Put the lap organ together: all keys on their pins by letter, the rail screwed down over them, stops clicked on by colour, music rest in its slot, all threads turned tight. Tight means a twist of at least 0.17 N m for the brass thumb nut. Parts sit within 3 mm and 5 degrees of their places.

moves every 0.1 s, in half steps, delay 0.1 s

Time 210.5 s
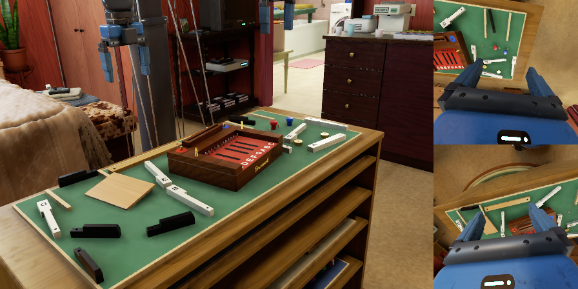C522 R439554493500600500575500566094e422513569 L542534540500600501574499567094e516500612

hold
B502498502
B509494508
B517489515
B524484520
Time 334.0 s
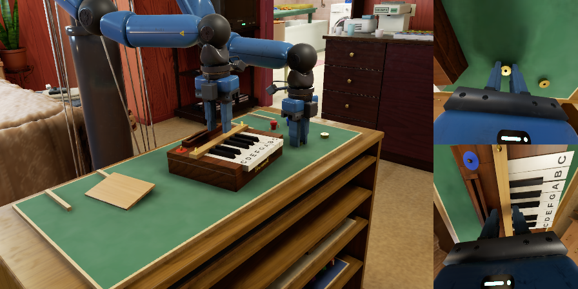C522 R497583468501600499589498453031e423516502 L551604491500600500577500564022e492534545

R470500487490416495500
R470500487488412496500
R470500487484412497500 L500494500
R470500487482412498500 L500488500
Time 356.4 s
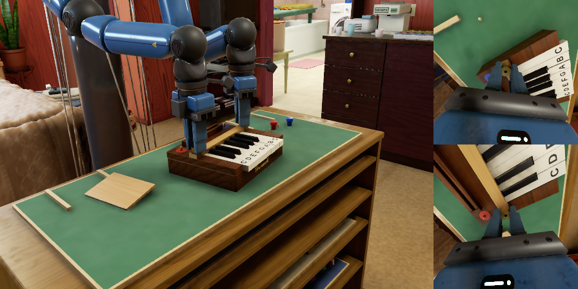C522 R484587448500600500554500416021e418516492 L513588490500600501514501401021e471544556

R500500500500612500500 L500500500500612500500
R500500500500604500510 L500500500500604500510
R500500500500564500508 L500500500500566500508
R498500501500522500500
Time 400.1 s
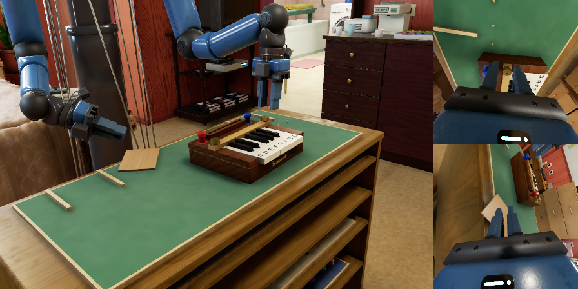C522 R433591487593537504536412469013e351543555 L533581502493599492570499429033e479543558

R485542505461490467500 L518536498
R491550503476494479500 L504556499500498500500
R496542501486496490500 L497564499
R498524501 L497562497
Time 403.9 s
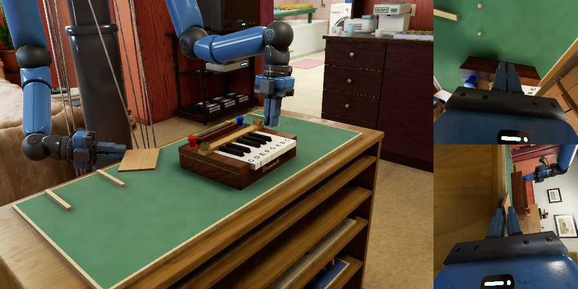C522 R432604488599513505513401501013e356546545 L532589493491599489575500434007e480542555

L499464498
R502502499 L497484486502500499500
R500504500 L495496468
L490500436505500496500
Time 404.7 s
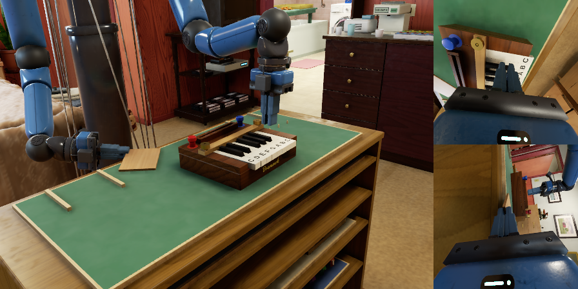C522 R434604488599512505512401501005e356546544 L528582470496600496575501434007e484535540

L485512421504500494500
L490520453501500497500
R500502500 L497522480
L501518496
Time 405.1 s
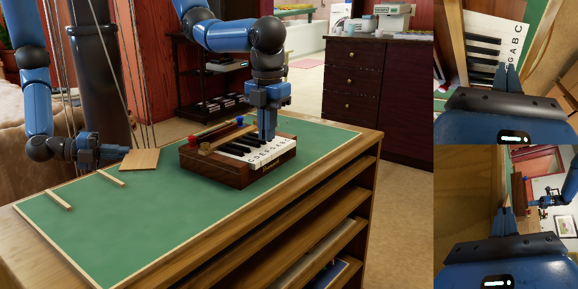C522 R434605488599512506512401501005e356546544 L524585455499600500575500434007e486526525

hold
hold
L501502502
L501506502
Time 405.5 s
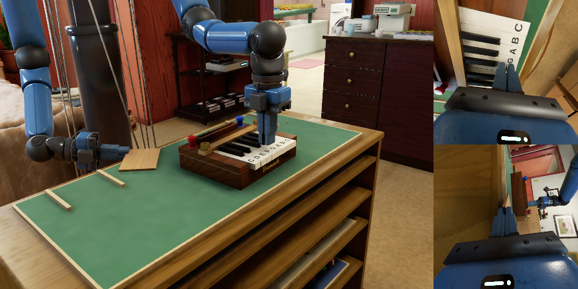C522 R434605488599512505512401501005e356546543 L525587455500600500575500434007e486525525

L501514502
L501518502
L501518502
L500514500
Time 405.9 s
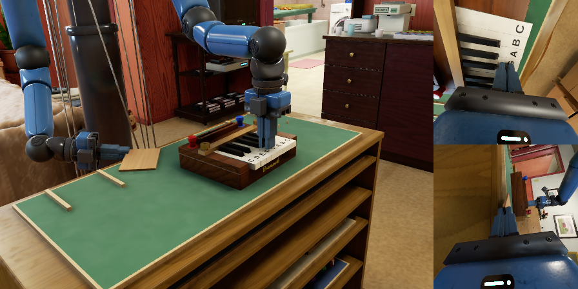C522 R434605488599512505512401501005e356546543 L525590455499600500575500434007e486526525

L500508500
L499506498
L497506497
L494506494
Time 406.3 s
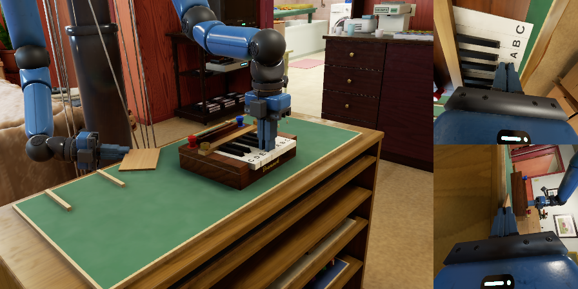C522 R434605488599512505512401501005e356546544 L525591455500600500575500434008e486525525

L494506494500500500500
hold
hold
R500494500 L497498499
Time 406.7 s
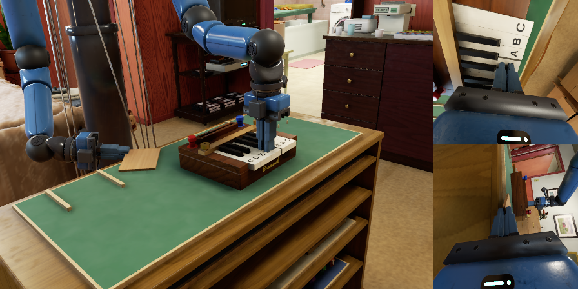C522 R434605488599512505512401501005e356546544 L524591455500600500575500434007e486525524

R500484500 L498486501
R500460500 L503464514
R500434500 L508452535
R498418501 L518462570
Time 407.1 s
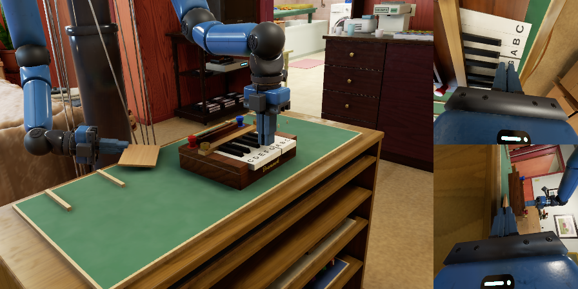C522 R434599488599514505514401501004e355546547 L525586456500600500575500434007e486526526

R501410502 L527478601500500500533
R507410502503500501500 L533492622
R517412500505502509500 L535498630
R540418499510502522500 L535500630
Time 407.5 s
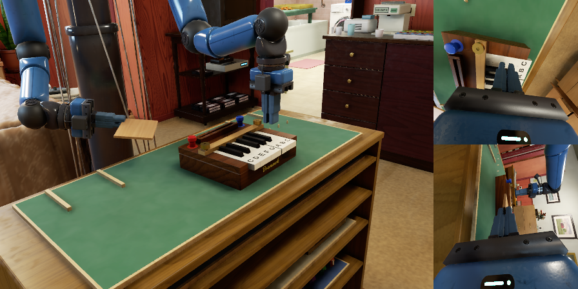C522 R435579488599516505516401500004e351543555 L531582479500600499575499434007e484535540

R562424501516504533500 L532502627
R572430500518506538500 L531502616
R572438500519510542500 L528504605
R574448499520512544500 L526510597
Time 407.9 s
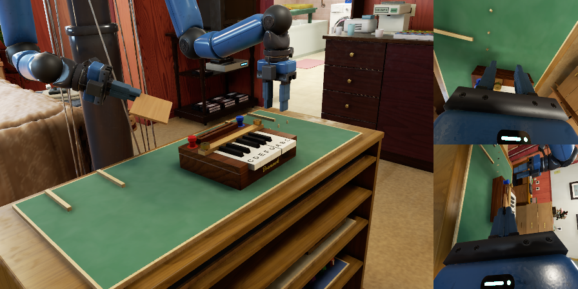C522 R448563489591540505541409488004e346544551 L537582505500600499575500434040e480542556

R583460500521514548500 L524526587
R590472498521518554500 L522540573
R592490497521524558500 L514544546
R593504499519526559500 L505536521
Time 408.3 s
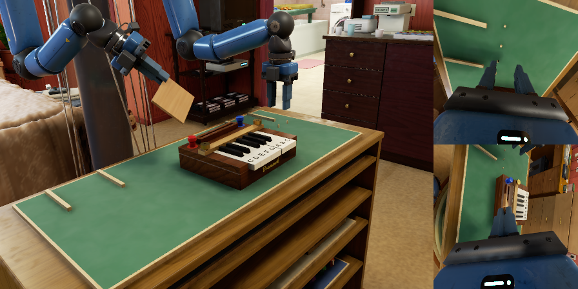C522 R467556489570571504568434469004e361548529 L542588523499600499575500434040e476545565

R593506499514528559500 L503518508
R591504500511528555500 L501506502
R583502500507526550500
R577500501504526547500
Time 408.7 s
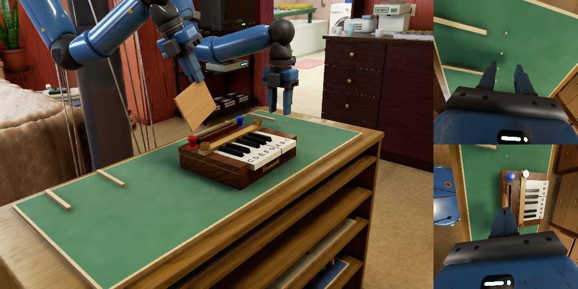C522 R487557489534594502581472448004e396539515 L543592524500600500575500434040e475545566

R566508502502524542500
R556520502502518535500
R540530501500514525500
R521534499500508513500
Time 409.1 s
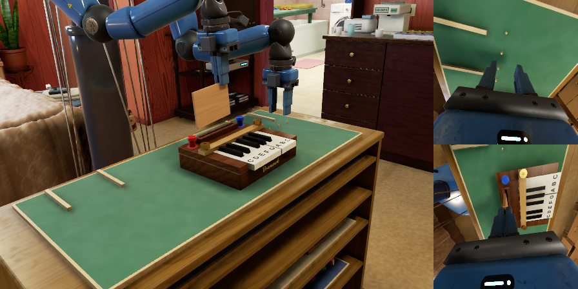C522 R501560489504600500576497435004e422521511 L543592524500600500575500434040e475545566

R506530500499502503500
hold
hold
hold
